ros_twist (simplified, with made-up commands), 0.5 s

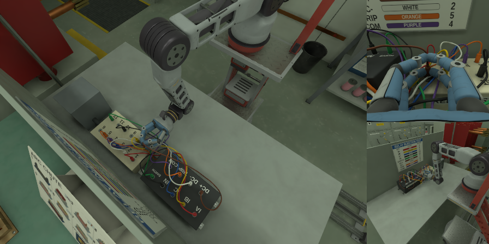R 751 -67 107, 100 0 2, 0 -100 0, 0, tips 18 -5 143, 18 5 142, -18 10 144, -18 -11 144. Base. Camera 862 221 830, -36 -28 -89, -64 77 1

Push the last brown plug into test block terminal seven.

twist: {linear: {x: -0.005, y: -0.001, z: 0.014}, angular: {x: 0.01, y: 0.00, z: 0.00}}
gripper: {position: 0.091}
thumb: {thumb_x: 0.001, thumb_y: -0.146, thumb_z: 0.044}
index: {index_x: 0.000, index_y: 0.170, index_z: 0.062}
middle: {middle_x: 0.000, middle_y: 0.182, middle_z: 0.061}
ring: {ring_x: 0.000, ring_y: -0.184, ring_z: 0.063}
cmd_vel: {linear: {x: 0.000, y: 0.000}, angular: {z: 0.002}}
